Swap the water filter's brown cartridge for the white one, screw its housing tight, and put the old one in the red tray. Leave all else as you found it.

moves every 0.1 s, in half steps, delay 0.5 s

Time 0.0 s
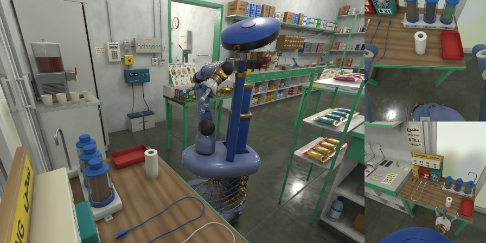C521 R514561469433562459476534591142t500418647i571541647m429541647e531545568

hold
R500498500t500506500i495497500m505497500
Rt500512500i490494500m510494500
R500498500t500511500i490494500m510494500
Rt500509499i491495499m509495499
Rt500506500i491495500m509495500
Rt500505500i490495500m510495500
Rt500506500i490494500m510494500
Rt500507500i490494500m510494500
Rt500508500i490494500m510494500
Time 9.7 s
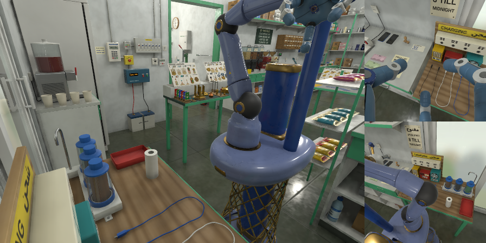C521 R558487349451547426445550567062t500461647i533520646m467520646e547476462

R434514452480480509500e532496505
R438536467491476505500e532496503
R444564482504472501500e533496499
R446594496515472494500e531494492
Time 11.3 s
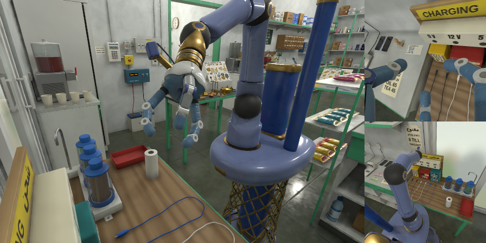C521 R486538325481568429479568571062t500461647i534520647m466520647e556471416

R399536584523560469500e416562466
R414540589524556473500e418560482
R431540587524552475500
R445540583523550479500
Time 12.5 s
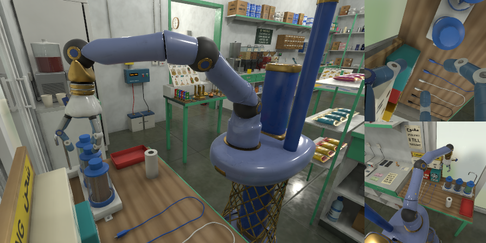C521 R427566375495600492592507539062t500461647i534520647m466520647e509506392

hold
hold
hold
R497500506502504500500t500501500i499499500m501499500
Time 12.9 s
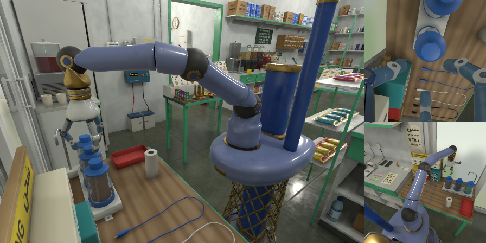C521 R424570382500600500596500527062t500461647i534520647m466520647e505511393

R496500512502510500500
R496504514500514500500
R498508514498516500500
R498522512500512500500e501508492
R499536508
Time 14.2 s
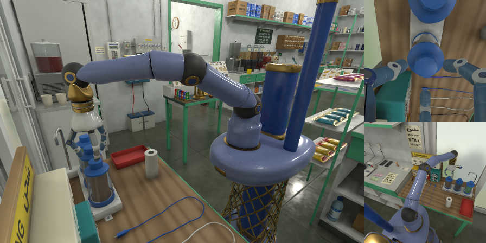C521 R424583386500600500599500516059t500462647i532519647m468519647e504514390

R500500500t500506497i492496497m508496497
Rt500519490i477487487m523487487
Rt500531482i464480474m536479474
Rt500533480i460478470m540477470
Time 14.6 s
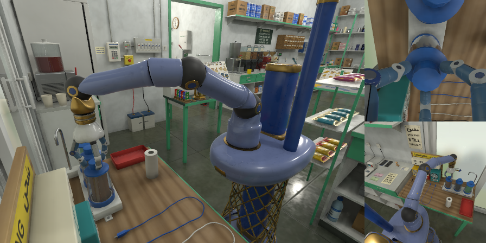C521 R424590386500600500599500516041t500473647i525515647m474515647e504516389

hold
Rt500532481i461478471
hold
hold
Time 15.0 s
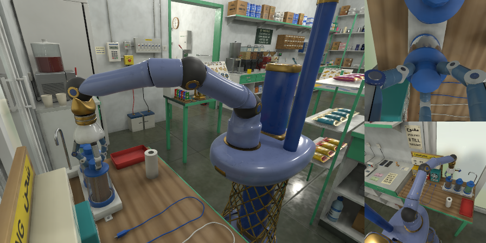C521 R424590386500600500599500516037t500475646i524513647m476514647e504516389

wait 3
R500496500500492500500
R500496500500482500500
R500496498500470500500
R502496498500458502500
R503496496498440502500t500531482i464475472m542481471
R503496494498424500500i468474473
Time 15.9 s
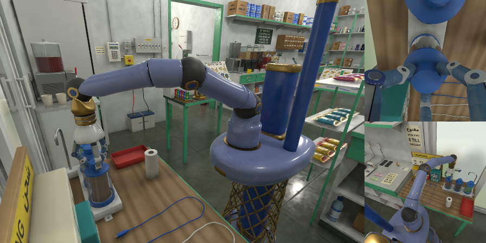C521 R424590386500600500598500518036t500476646i523514646m476514646e504516390

R503496494500408500500i469473473m545484470
R505496497500394500500
R504496499500390500500
R504496501498390500500i463476471
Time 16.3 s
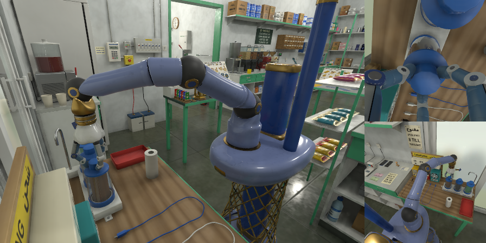C521 R423590386500600500588500547036t500476646i518517646m472510646e504515391

R502496500498394500500e499492510
R502496500500394500500
R502496500500392500500
R502496502498392500500
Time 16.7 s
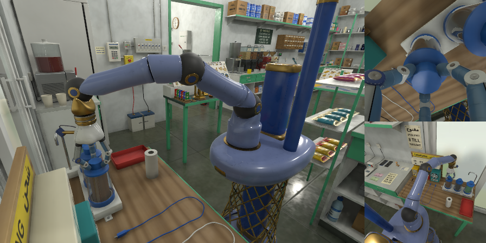C521 R424590385500600500533500595036t500476646i523513646m476514646e504512394

R500496502498392498500
R500496502498392498500
R500498502498394500500
R500498502498392500500
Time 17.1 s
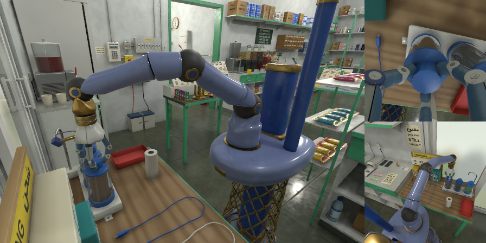C521 R424590385500600501454499589036t500476646i523513646m477514646e503510396

R500496502500394500500
R498496502500394500500
R498498502500394498500
R498498502500394498500i461478471m540479470
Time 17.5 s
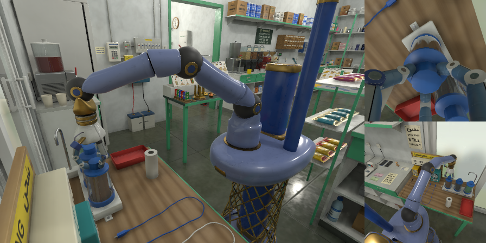C521 R424590385500600500404500527036t500476646i523513646m477514646e502508401

R498496502498392498500
R498496500498392500500
R498498500500392500500
R498498500500392500500
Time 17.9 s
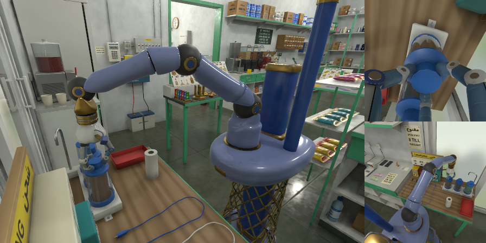C521 R424590386500600500414500450036t500476646i524513646m477514646e501507405

R498496500500394500500
R498496498500392500500
R498496498500392500500
R498494498498394500500
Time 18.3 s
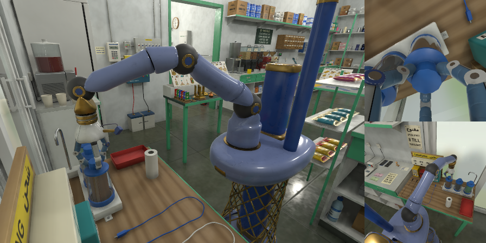C521 R424589386500600500478500402036t500476646i523513646m477514646e500507410

R498494498500394500500
R500492498500392500500
R500492498500392500500
R500490498498398500500
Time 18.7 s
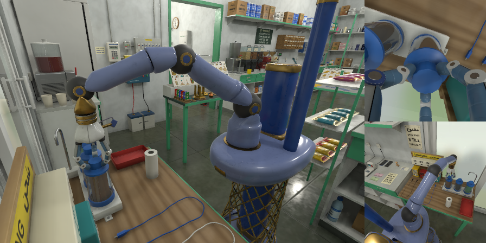C521 R424589386500600500556500417036t500476646i524513646m477514646e498508414

R500490498498416500500
R502488498500440500500i461479470m539478470
R502488498500468502500
hold
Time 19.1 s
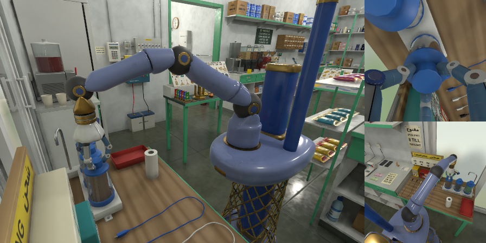C521 R423589386500600500598500483036t500476646i523513646m477514646e496509417

hold
R502492500t500524488i468483480m532483480
R502494500500504500500t500509497i488493496m512493496
R504496501500512500500t500499500i500500501m500500501e503496492
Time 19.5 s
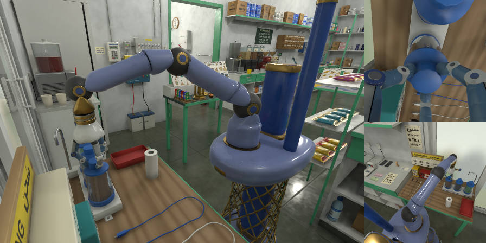C521 R423589386500600500596500529036t500476646i523514646m477514646e495509419

R504498501500520500500t500499500i500501500m499500500
R504500501500544500500t500499499i500501499m499500499
R502500500500570500500t500499499i500502499m498501499
R500500500500588500500t500495499i503503499m495503499
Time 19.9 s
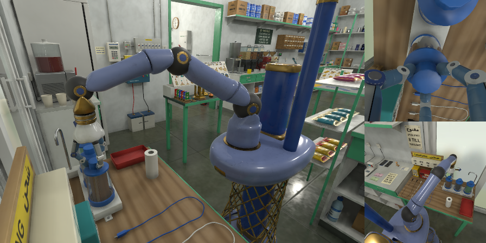C521 R423589386500600500596500529037t500476646i524514647m476514647e495509419

R500500500500600500500t500493500i505504500m495503500
R500500502500608500500i504502500m497501500
R502500500500608500500t500498500i502501500
R502500500502608498500
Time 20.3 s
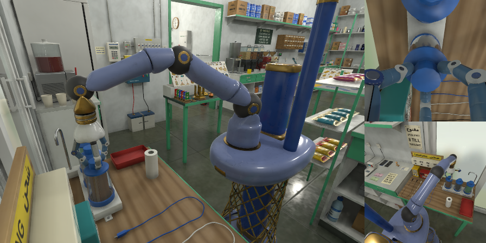C521 R424589386500600500600500497042t500472646i526515647m475515646e497508417

R500500500502606498500
R500500500500608500500
R500500500500606500500
R500500500502606500500
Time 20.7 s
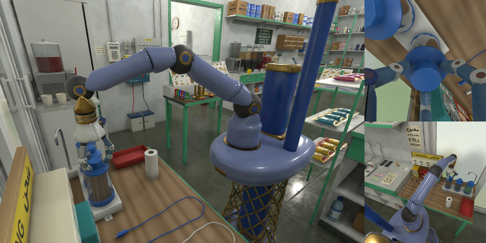C521 R424589386499600500568500427053t500465646i530517647m471517646e498507414

R500500500502608500500
R500498500500606500500
R500498500500606500500
R500500500500608500500
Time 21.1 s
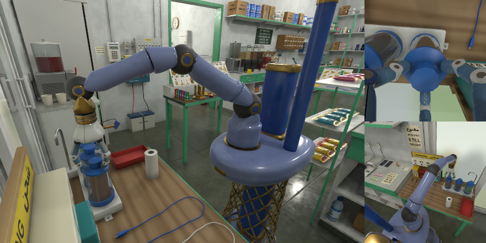C521 R424589386500600500494500400053t500466646i530518647m470517646e499507410

R500500500500608500500
R500500502502608500500
R500500500502608500500
R500498500500608500500
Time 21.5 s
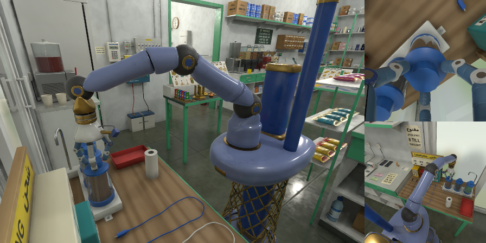C521 R424589386500600500423500436053t500466646i530518647m470517646e500508406

R500498500500606500500e509506477
R500500500502606500500
R500500500502606500500
R500500500502608502500
